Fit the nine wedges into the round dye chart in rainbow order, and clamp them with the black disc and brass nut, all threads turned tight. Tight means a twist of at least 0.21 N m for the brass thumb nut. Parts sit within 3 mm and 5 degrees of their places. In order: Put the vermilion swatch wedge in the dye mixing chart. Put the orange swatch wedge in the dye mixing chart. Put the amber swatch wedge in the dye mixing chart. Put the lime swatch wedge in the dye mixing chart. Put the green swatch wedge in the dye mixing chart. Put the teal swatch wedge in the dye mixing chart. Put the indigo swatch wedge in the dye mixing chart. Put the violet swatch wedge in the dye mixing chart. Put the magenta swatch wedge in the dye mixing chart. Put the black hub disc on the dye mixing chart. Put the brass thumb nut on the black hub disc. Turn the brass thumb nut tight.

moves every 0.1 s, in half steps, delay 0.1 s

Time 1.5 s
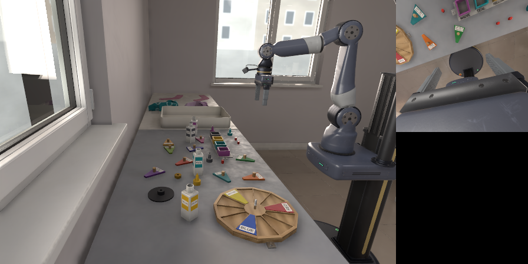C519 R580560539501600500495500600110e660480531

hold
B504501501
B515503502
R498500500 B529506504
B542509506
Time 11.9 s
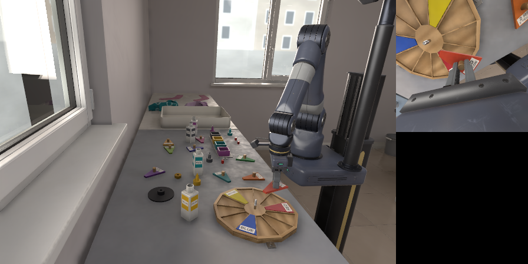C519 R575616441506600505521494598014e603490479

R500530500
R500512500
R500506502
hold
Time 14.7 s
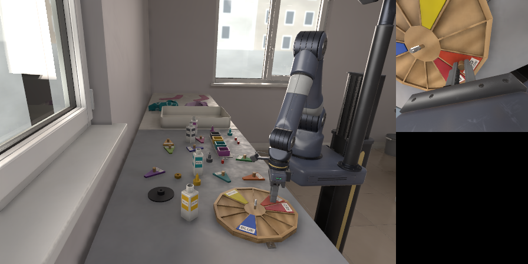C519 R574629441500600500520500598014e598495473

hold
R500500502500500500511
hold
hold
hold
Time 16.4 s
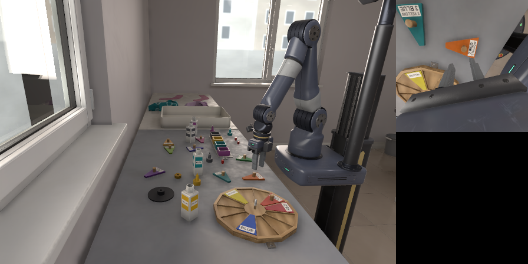C519 R570619485500600499577500564037e603484501

R498518514
R498512502
R500506500500500502500
hold
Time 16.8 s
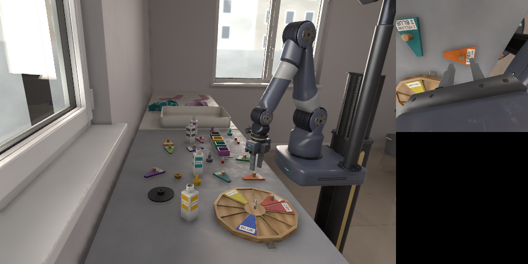C519 R569622489501600500578500562037e599485502

hold
R500516504
R500534506
R500542504
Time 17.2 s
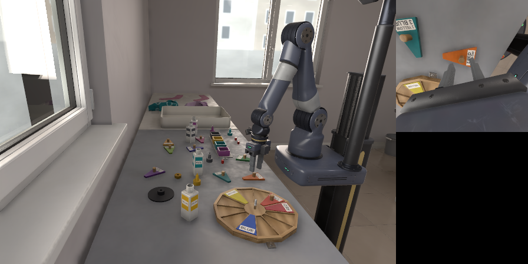C519 R569625489500600500578500562037e597486501

R500538502
R500526502
R500516502500500500500
hold
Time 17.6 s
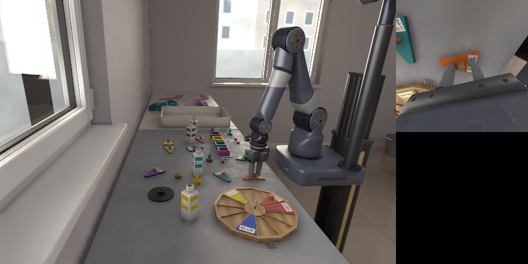C519 R569632489500600500579500562037e588491498

hold
R502504502500500500463
hold
R500504500
hold
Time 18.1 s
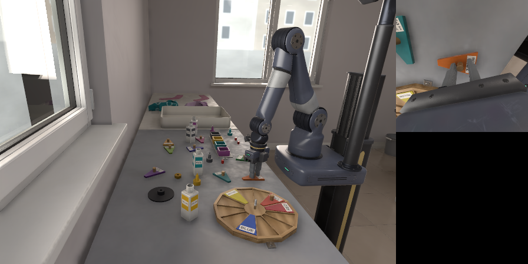C519 R569632490501600500578499562025e587491498

hold
hold
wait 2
R500480498
R498454492500496502500
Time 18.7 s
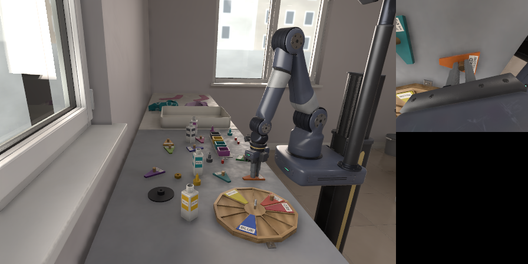C519 R569631489501600500578499562014e587491498

R499432466500474498500
R496428434502452496500
R493448402504436494500
R491476386504428494500
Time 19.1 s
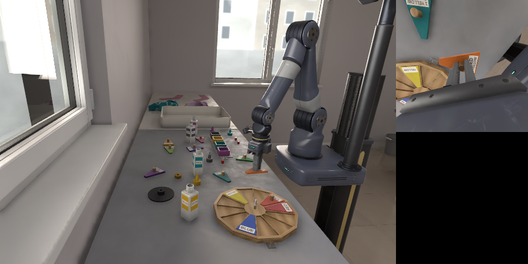C519 R568618479501600502561498580014e601485499

R490498378504426494500
R489512384504430494500
R492530416502452496500
R495544452500476498500
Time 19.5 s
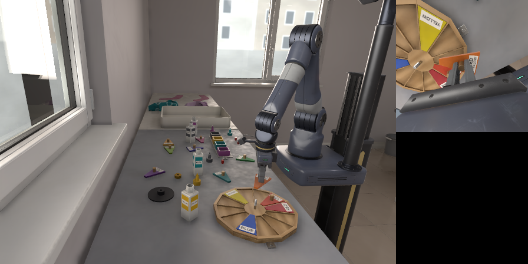C519 R566618454503600508512492599014e599489486

R497540478498490500500
R498526494
R502514502
hold
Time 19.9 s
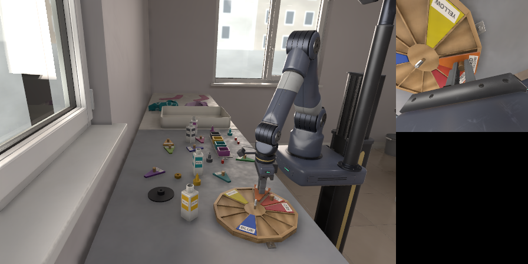C519 R565625449503600507505493600014e594495478

R500500502
R500500502
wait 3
R500502502500498500500
R500504502
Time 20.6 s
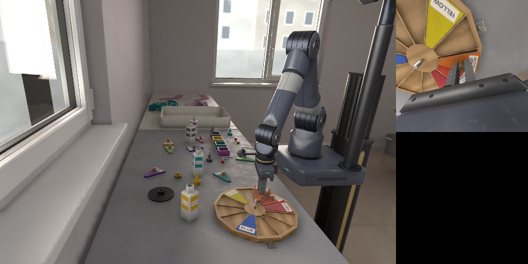C519 R565626449503600507505493600014e594495477

R500506502
R500508502498498502500
R498506498
R498504496496500502500
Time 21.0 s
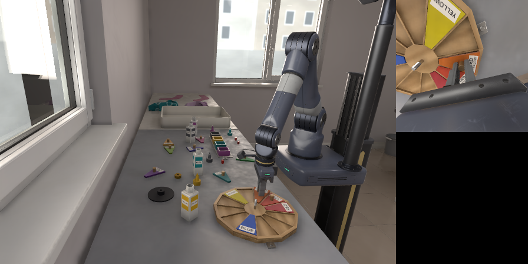C519 R565628449503600507504493600014e593496477

R500506498492500504500
R500506502490500504500
R500504502492500502500
hold
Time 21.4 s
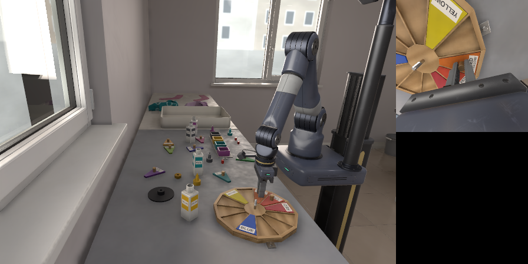C519 R565629449500600501504499600014e593496477

R502502502
hold
R500498502
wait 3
R502500502500500500511
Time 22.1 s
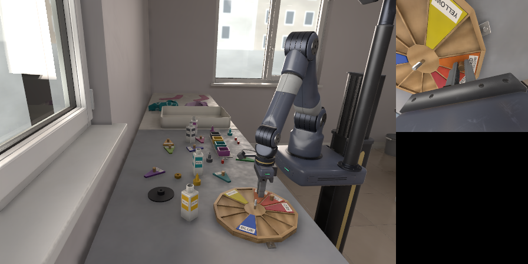C519 R565629449500600500504500600014e593496477

hold
hold
hold
R500498502500500500512
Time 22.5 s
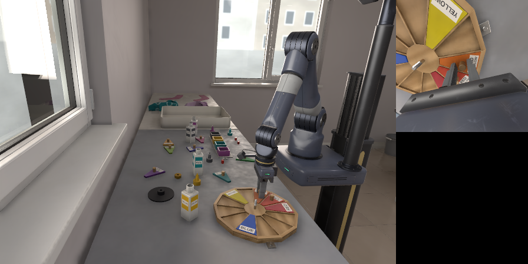C519 R565629449500600500504500600025e593496477

R500486502
R500464502
R493442518500502502500
R481428541
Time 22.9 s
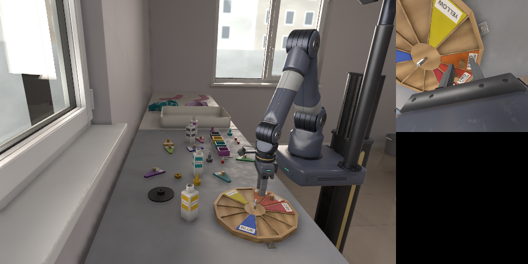C519 R565624449500600500504500600037e595494479

R466436571500502502500
R453462595500504502500
R445486604502506504500
R441496610502508504500
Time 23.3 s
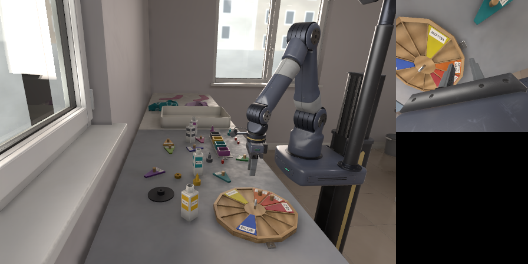C519 R558613462499600500506500600037e599487493

R439500610502508504500
R437500610502508506500
R437500606502510506500
R435500606502510506500
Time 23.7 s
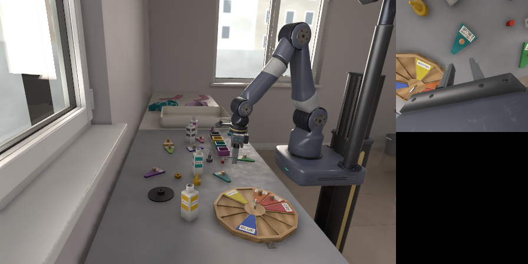C519 R543612489495600500513500599037e595486503

R431502608502508506500
R429502608502508506500
R431500604504508506500
R427500606504508506500
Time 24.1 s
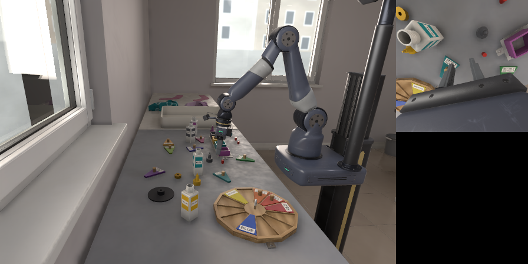C519 R528612512492600501520500598037e588489513

R425500604502510506500
R425500602502510506500
R425500602504508506500
R423500600504508504500
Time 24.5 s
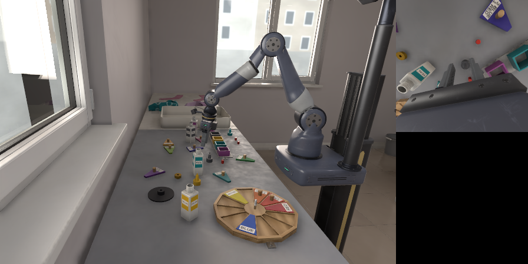C519 R512612534488599503526500596037e580494522

R421500598502508504500
R421500594502508506500
R419500596502510506500
R419500594502510506500
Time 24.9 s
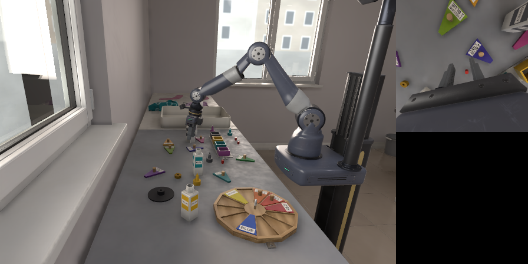C519 R494612555485599505532500595037e570503532

R419498592504508506500
R417498592504508506500
R419502586502506504500
R422510580502504504500
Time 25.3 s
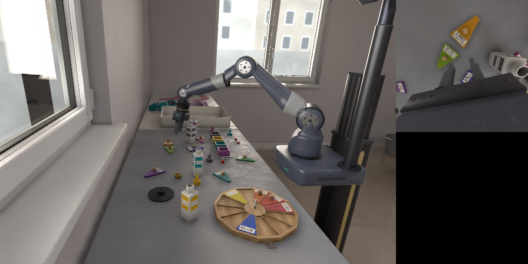C519 R475612576482598507538500592037e560518542

R440522560
R463538539
R481536517
R494524504
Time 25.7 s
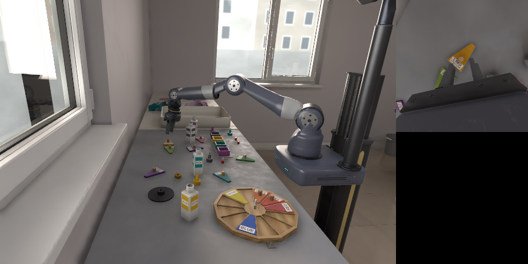C519 R464619587482598508539500592037e551540550

R500512500
R500504500
hold
hold
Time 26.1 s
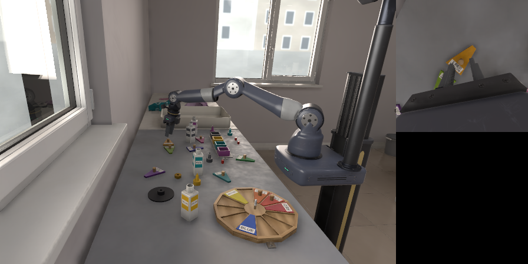C519 R464622588481598508539500592037e550543551

R502498498
hold
R502502498500502500500
R500518496
R498532496
R498536496
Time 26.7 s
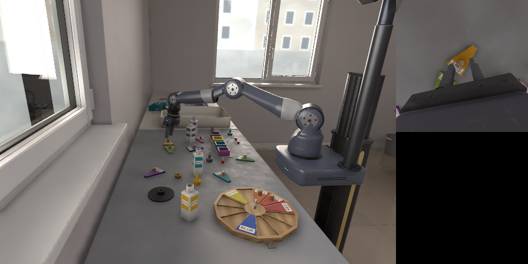C519 R463625587481598508540500592037e550544550

R500532498
R502524500
R502512500
R502504500
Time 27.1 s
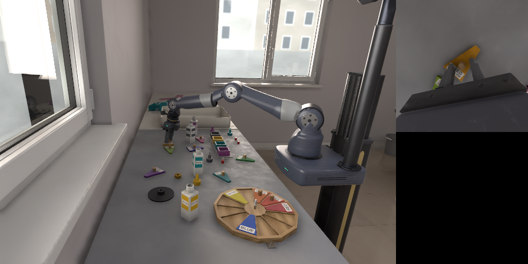C519 R463631587481598509540500592037e549549551

hold
R502500498500500500463
hold
hold
hold
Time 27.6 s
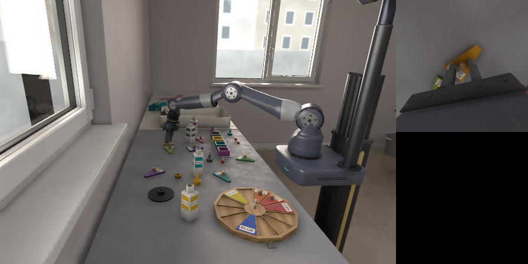C519 R463632587481598508540500592027e548549551

hold
hold
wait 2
R504478500
R504450500500498500500
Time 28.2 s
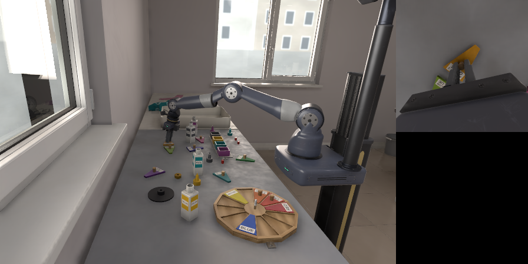C519 R463631587481598508540500592014e548549551

R508414496500494502500
R516398486500486500500
R535394471500472500500
R553404454498458500500
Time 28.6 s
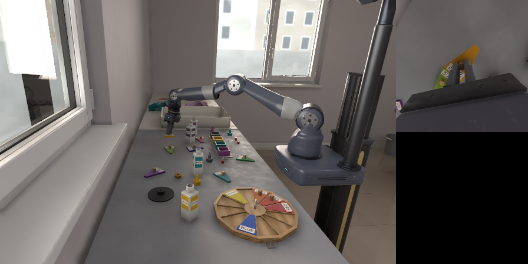C519 R465616586480598508535500594014e552537549

R574424438498446498500
R584452426500440498500
R588474417500436498500
R593488411498432498500
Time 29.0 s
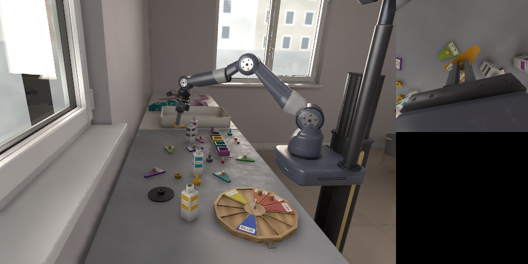C519 R479600573479598499497500600014e565512543

R591498411498434498500
R589500409498434496500
R587500402500432496500
R583500402500434498500
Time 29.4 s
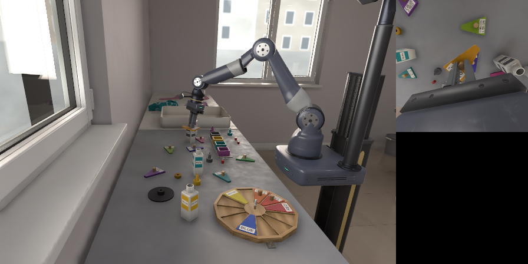C519 R499598553484598489449501586014e577498535

R581500398500432498500
R575500400500434496500
R573498396500434496500
R569498398498434498500
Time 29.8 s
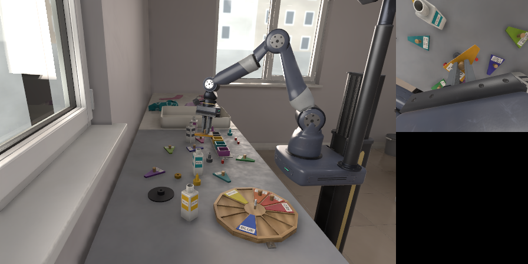C519 R517598531493598483413502549014e587490526

R567500394498434498500
R565500392500434498500
R561500390500434498500
R555498392500434498500
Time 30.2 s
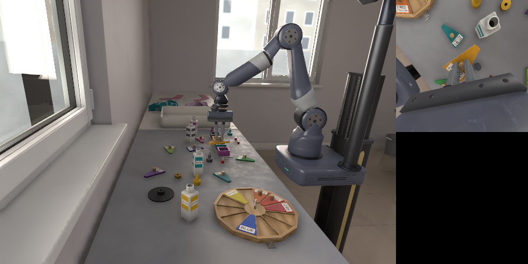C519 R532598508503598482400503501014e594486517

R551498389500432498500
R549500387500434498500
R545504385500434500500
R541508383500434500500
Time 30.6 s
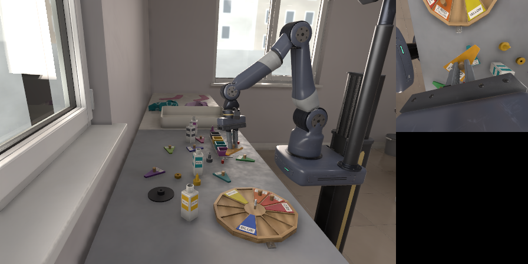C519 R544598484512598487412505453014e598485507

R537520387500438498500
R531536393500444500500
R523564409500456500500
R516584432500470500500
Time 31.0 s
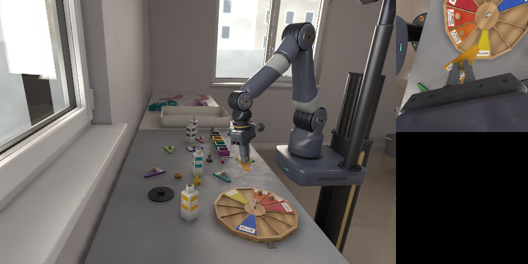C519 R552603460517598495443506418014e596488495

R507582464498484500500
R500570488
R498548500
R500528502500500502500
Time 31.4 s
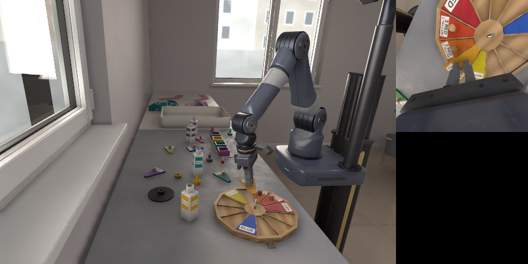C519 R555620450518598498457506410014e586496483

R500514502
hold
R500500502
hold
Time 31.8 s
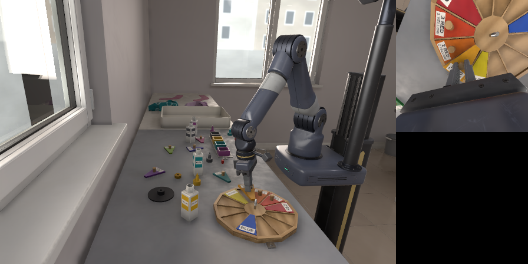C519 R554624450517598498457505410014e584498482

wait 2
R500500502
R498504504500502498500
R496508504500504498500
R496508504500506500500
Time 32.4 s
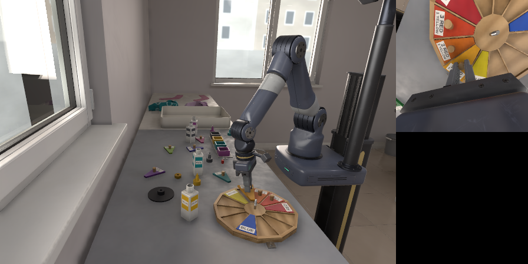C519 R554625451518598498456506411014e584499482

R498508504
R500510504
R500508500498500500500
R500502496494500500500
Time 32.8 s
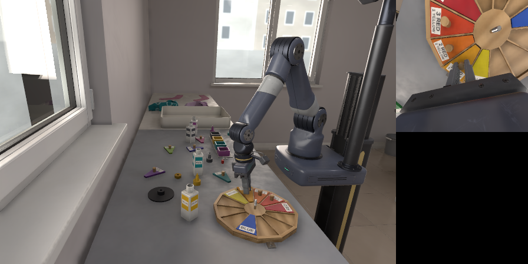C519 R553627451518598497454506412014e582500481

R500504496492500500500
R502506502490500500500
R500508504490500500500
hold
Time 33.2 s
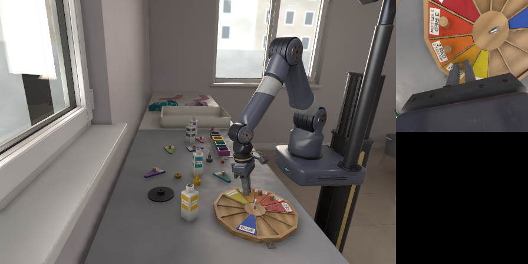C519 R553628450518598491454500411014e581500482

hold
R500498502
hold
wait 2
R500500502500500500511
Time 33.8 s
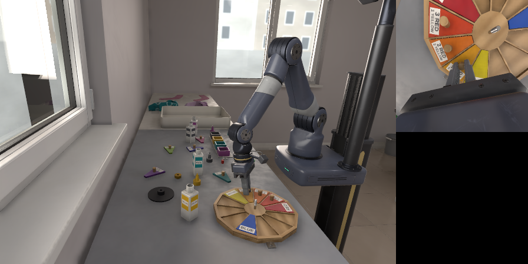C519 R553628450519598490454500411014e581500483

hold
R502500502
hold
R502498502500500500512
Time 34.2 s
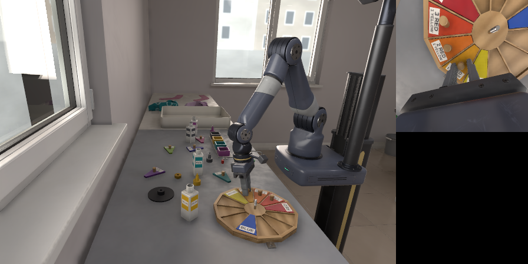C519 R553628450519598490454500411025e581500483

R502484502
R502464502
R497444520500506500500
R489428546500514500500
